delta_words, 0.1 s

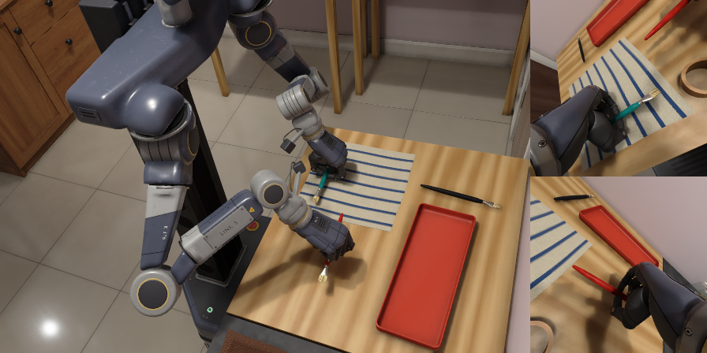R -7 989 653, 0 100 0, 94 0 -35, 1, tips 17 35 106, 18 57 108, 6 45 64, -10 42 57, -22 41 52. L -3 1017 904, -19 98 9, -89 -21 40, 1, tips 18 -35 106, 18 -57 108, 6 -45 64, -10 -43 57, -22 -41 52. Base. Camera 1027, -12 73 67, 99 16 0

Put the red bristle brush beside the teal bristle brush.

R right 0 close 1t501503499i500496499m500500501r500500500l501499501 L down 8 away 1 tipaway 0 close 1t500497498i501504498r500500500l500500500 B500500500
